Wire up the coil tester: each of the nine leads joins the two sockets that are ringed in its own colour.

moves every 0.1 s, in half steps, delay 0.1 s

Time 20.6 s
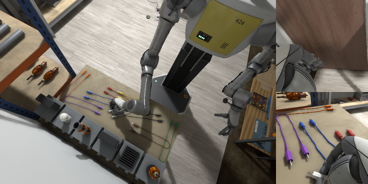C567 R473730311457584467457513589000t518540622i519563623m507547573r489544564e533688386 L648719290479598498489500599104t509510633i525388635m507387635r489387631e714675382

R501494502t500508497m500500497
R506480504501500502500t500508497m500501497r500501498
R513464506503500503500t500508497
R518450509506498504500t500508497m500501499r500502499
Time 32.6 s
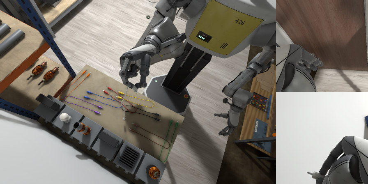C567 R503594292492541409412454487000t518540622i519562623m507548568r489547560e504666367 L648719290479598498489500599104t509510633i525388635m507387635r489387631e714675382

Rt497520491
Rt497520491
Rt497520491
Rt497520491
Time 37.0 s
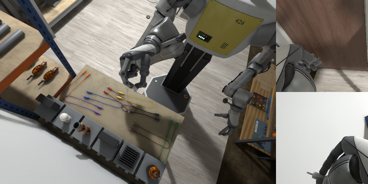C567 R503594292492541409412454487000t518540622i519562623m507548568r489547560e504666367 L648719290479598498489500599104t509510633i525388635m507387635r489387631e714675382

Rt496520491
Rt496520491
Rt496520491
Rt496520491
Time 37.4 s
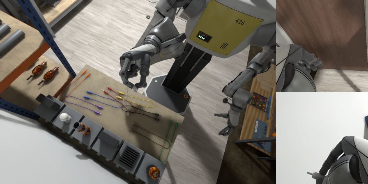C567 R503594292492541409412454487000t518540622i519562623m507548568r489547560e504666367 L648719290479598498489500599104t509510633i525388635m507387635r489387631e714675382

Rt496520491
Rt496520491
Rt496520490
Rt496520490
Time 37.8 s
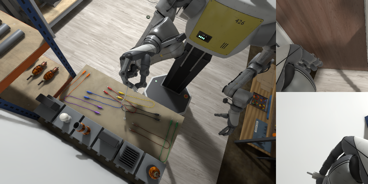C567 R503594292492541409412454487000t518540622i519562623m507548568r489547560e504666367 L648719290479598498489500599104t509510633i525388635m507387635r489387631e714675382

Rt496520491
Rt496520491
Rt496520491
Rt496520490
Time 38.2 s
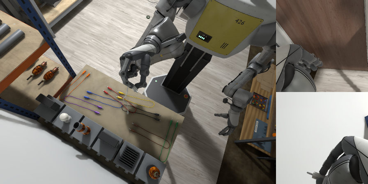C567 R503594292492541409412454487000t518540622i519562623m507548568r489547560e504666367 L648719290479598498489500599104t509510633i525388635m507387635r489387631e714675382

Rt495520490
Rt495520491
Rt495520491
Rt495520491
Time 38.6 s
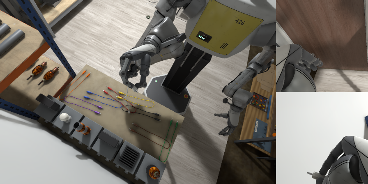C567 R503594292492541409412454487000t518540622i519562623m507548568r489547560e504666367 L648719290479598498489500599104t509510633i525388635m507387635r489387631e714675382

Rt495520490
Rt495520490
Rt495520490
Rt495520491
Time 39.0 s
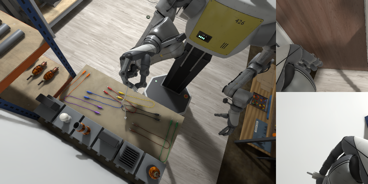C567 R503594292492541409412454487000t518540622i519562623m507548568r489547560e504666367 L648719290479598498489500599104t509510633i525388635m507387635r489387631e714675382

Rt495520491
Rt495520491
Rt495520490
Rt495520490
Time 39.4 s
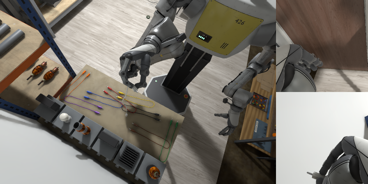C567 R503594292492541409412454487000t518540622i519562623m507548568r489547560e504666367 L648719290479598498489500599104t509510633i525388635m507387635r489387631e714675382

Rt495520490
Rt495520491
Rt495520491
Rt495520491
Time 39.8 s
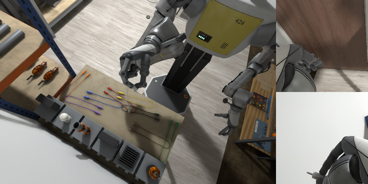C567 R503594292492541409412454487000t518540622i519562623m507548568r489547560e504666367 L648719290479598498489500599104t509510633i525388635m507387635r489387631e714675382

Rt495520490
Rt495520490
Rt495520490
Rt495520491
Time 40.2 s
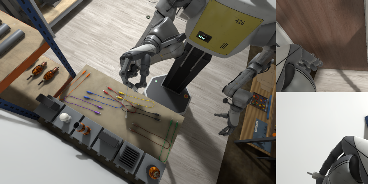C567 R503594292492541409412454487000t518540622i519562623m507548568r489547560e504666367 L648719290479598498489500599104t509510633i525388635m507387635r489387631e714675382

Rt495520491
Rt495520490
Rt495520490
Rt495520490
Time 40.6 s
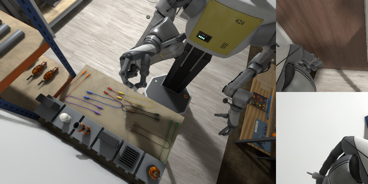C567 R503594292492541409412454487000t518540622i519562623m507548568r489547560e504666367 L648719290479598498489500599104t509510633i525388635m507387635r489387631e714675382

Rt495520491
Rt495520491
Rt495520490i504481488
Rt495520490
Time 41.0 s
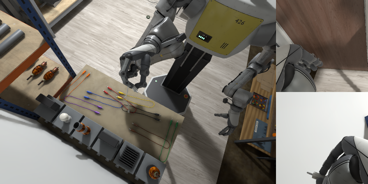C567 R503594292492541409412454487000t518540622i519562623m507548568r489547560e504666367 L648719290479598498489500599104t509510633i525388635m507387635r489387631e714675382

Rt495520490
Rt494520491
Rt494520491i503481489
Rt494520491
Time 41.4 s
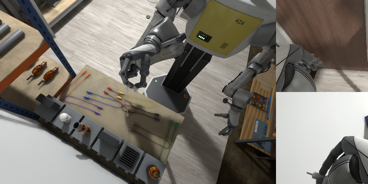C567 R503594292492541409412454487000t518540621i520561622m507548568r489547560e504666367 L648719290479598498489500599104t509510633i525388635m507387635r489387631e714675382

Rt494520491
Rt494520490i502482489
Rt495520490
Rt495520490
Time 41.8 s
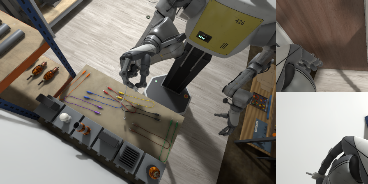C567 R503594292492541409412454487000t518540622i521561623m507548568r489547560e504666367 L648719290479598498489500599104t509510633i525388635m507387635r489387631e714675382

Rt495520491
Rt495520491i503481489
Rt495520491
Rt495520491
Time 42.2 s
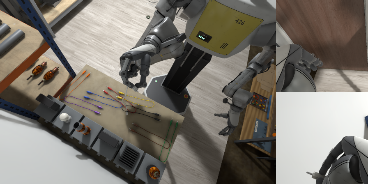C567 R503594292492541409412454487000t518540622i520561623m507548568r489547560e504666367 L648719290479598498489500599104t509510633i525388635m507387635r489387631e714675382

Rt495520491
Rt495520491
Rt495521491
Rt495521490
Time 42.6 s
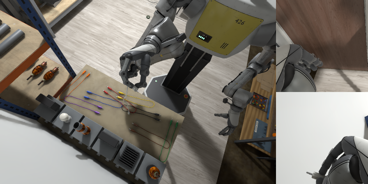C567 R503594292492541409412454487000t518540622i520561623m507548568r489547560e504666367 L648719290479598498489500599104t509510633i525388635m507387635r489387631e714675382

Rt495520490
Rt495520490
Rt495520491
Rt495521491
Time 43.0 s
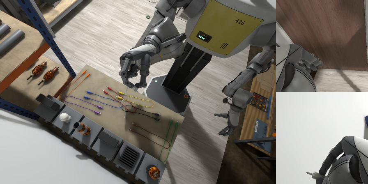C567 R503594292492541409412454487000t518540622i520561623m507548568r489547560e504666367 L648719290479598498489500599104t509510633i525388635m507387635r489387631e714675382

Rt495521491
Rt495521490
Rt495520490
Rt495520490
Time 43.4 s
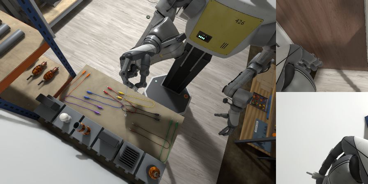C567 R503594292492541409412454487000t518540622i520561623m507548568r489547560e504666367 L648719290479598498489500599104t509510633i525388635m507387635r489387631e714675382

Rt495520491
Rt495521491
Rt495521491
Rt495521490
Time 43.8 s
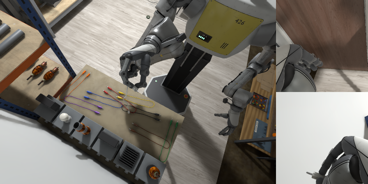C567 R503594292492541409412454487000t518540622i520561623m507548568r489547560e504666367 L648719290479598498489500599104t509510633i525388635m507387635r489387631e714675382

Rt495520490
Rt495520490
Rt495521491
Rt495521491
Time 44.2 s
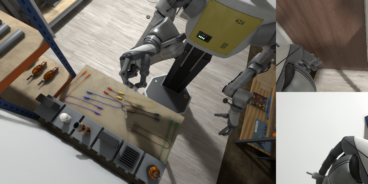C567 R503594292492541409412454487000t518540622i520561623m507548568r489547560e504666367 L648719290479598498489500599104t509510633i525388635m507387635r489387631e714675382

Rt495521491
Rt495521490
Rt495521490
Rt495521490
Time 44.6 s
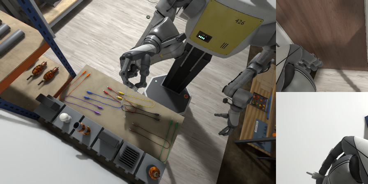C567 R503594292492541409412454487000t518540622i520561623m507548568r489547560e504666367 L648719290479598498489500599104t509510633i525388635m507387635r489387631e714675382

Rt495521490
Rt495521490
Rt495521490
Rt495521490
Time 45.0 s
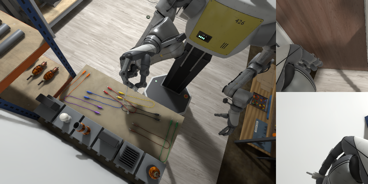C567 R503594292492541409412454487000t518540622i520561623m507548568r489547560e504666367 L648719290479598498489500599104t509510633i525388635m507387635r489387631e714675382

Rt495521490
Rt495521490
Rt495521490
Rt495521490
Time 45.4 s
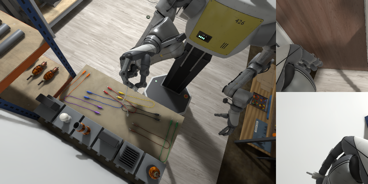C567 R503594292492541409412454487000t518540622i520561623m507548568r489547560e504666367 L648719290479598498489500599104t509510633i525388635m507387635r489387631e714675382

Rt495521490
Rt495521490
Rt495521490
Rt495521490
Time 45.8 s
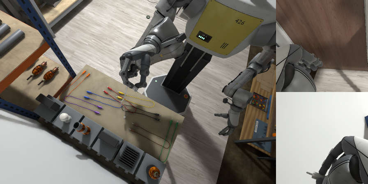C567 R503594292492541409412454487000t518540622i520561623m507548568r489547560e504666367 L648719290479598498489500599104t509510633i525388635m507387635r489387631e714675382

Rt495521490
Rt495521490
Rt495521490
Rt495521490
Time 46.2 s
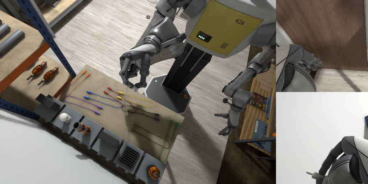C567 R503594292492541409412454487000t518540622i520561623m507548568r489547560e504666367 L648719290479598498489500599104t509510633i525388635m507387635r489387631e714675382

Rt495521490
Rt495521490
Rt495521490
Rt495521490
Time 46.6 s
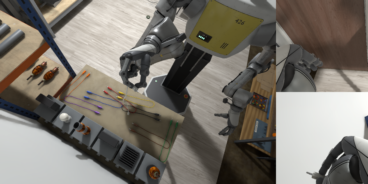C567 R503594292492541409412454487000t518540622i520561623m507548568r489547560e504666367 L648719290479598498489500599104t509510633i525388635m507387635r489387631e714675382

Rt495521490
Rt495521490
Rt495521490
Rt495521490
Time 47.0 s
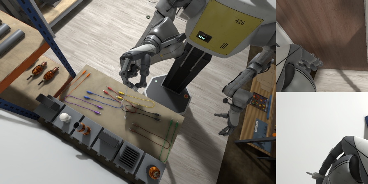C567 R503594292492541409412454487000t518540622i520561623m507548568r489547560e504666367 L648719290479598498489500599104t509510633i525388635m507387635r489387631e714675382

Rt495521490
R497498503t495521490
R484498510500498500500t495521490
R467498520503496501500t495521490
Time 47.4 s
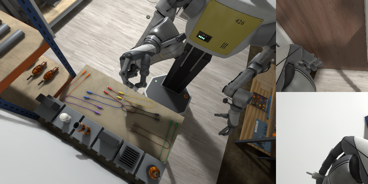C567 R503594292492541409412454487000t518540622i520561623m507548568r489547560e504666367 L648719290479598498489500599104t509510633i525388635m507387635r489387631e714675382

R447498531505492502500t495521490
R430496542506490504500t495521490e449496565
R410496551508490506500t495518492i503484491e437492586
R396498560508488506500t495520491i503482490e436488601
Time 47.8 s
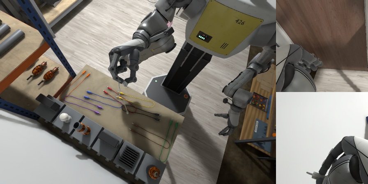C567 R493594297496544410414453481000t518540622i520561623m507548568r489547560e497666375 L648719290479598498489500599104t509510633i525388635m507387635r489387631e714675382

R390496567508486506500t495521490i504481488e440486612
R389496571509486507500t495521490
R397496581509488507500t495521490
R407498590508488506500t495521491i503481489
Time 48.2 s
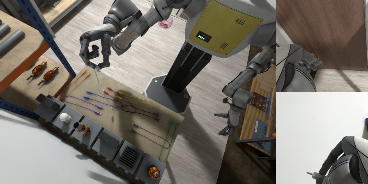C567 R471594310503550413418451469000t518540622i520561623m507548568r489547560e485663397 L647719290479598498489500599104t509510633i525388635m507387635r489387631e714675382

R419498601508488506500t495521490
R427498606510490505500t496521490
R434500608510492503500t495521490i502482489
R439504602509494501500t495521490e503484586
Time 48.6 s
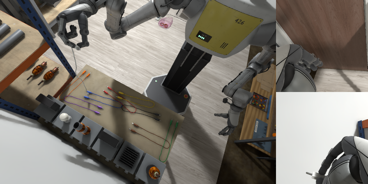C567 R454594330508556417423451459000t518540622i521561623m507548568r489547560e480658422 L647719290479598498489500599104t509510633i525388635m507387635r489387631e714675382

R439516579508498499500t495521490
R437534550507506495500t495521490
R433556515507516489500t495520490
R430572493505524485500t496520490
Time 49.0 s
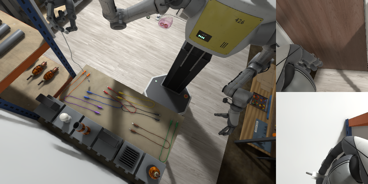C567 R440598346510560421423454455000t518540622i521561623m507548568r489547560e481656436 L647719290479598498489500599104t509510633i525388635m507387635r489387631e714675382

R431582480506528481500t496521490
R433588479506530481500t496521490
R440594481507530483500t496520490
R450602486509530482500t496520490
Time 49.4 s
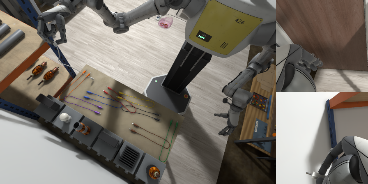C567 R425615344504562422412466468000t518540622i521561623m507548568r489547560e485661432 L647719290479598498489500599104t509510633i525388635m507387635r489387631e714675382

R465612491513530483500t496520490
R477618495517528483500t496521490
R485622499519526483500t496521490
R489624500519526483500t496520490
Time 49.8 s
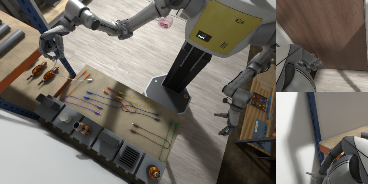C567 R416638343497568427403479484000t518540622i521561623m507548568r489547560e491669428 L647719290479598498489500599104t509510633i525388635m507387635r489387631e714675382

R493626498517528483500t496520490
R498626494518530485500t496520491
R500626489517532488500t496521491
R503626484515536488500t496521490
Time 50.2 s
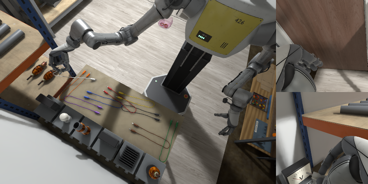C567 R413664343493577437400493502000t518540622i521561623m507548568r489547560e499676422 L647719290479598498489500599104t509510633i525388635m507387635r489387631e714675382

R505624479514538491500t496520490
R504622475512538492500t496520490
R503624471511536494500t496520490e543520436
R501622466507532495500t496520491e535512437
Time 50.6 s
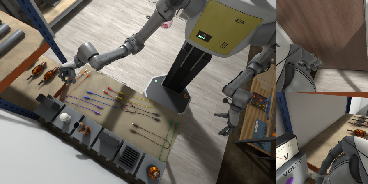C567 R413691340485583447403499526000t518540622i521561623m507548568r489547560e510683410 L647719290479598498489500599104t509510633i525388635m507387635r489387631e714675382

R497614461504526499500t496520491e525506440
R493598456502520499500t496520490e513498440
R488576455500514500500t496520490e498490446
R485554457t497521490
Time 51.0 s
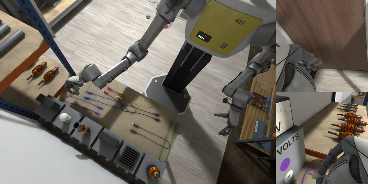C567 R412715333478586454410501544000t518540622i521561623m507548568r489547560e515685398 L647719290479598498489500599104t509510633i525388635m507387635r489387631e714675382

R483534464t497520491
R486518473t497520491
R493506487t497520491
Rt496515494i501487493
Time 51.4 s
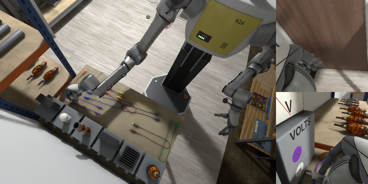C567 R408724325477586454411501546000t518540622i521561623m507548568r489547560e512682391 L647719290479598498489500599104t509510633i525388635m507387635r489387631e714675382

Rt496509496i500492496m500501499r499500499
Rt496509497i500493497
Rt496509496i501492496
Rt496509496
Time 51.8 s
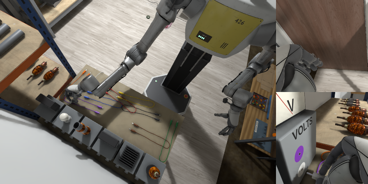C567 R408724325477586454411501546000t518540622i519562623m507549567r489547559e512681390 L648719290479598498489500599104t509510633i525388635m507387635r489387631e714675382

R502498499t496510496i501491496m500500501r500500501
R501496497t496510496
Rt496510496
Rt496510497
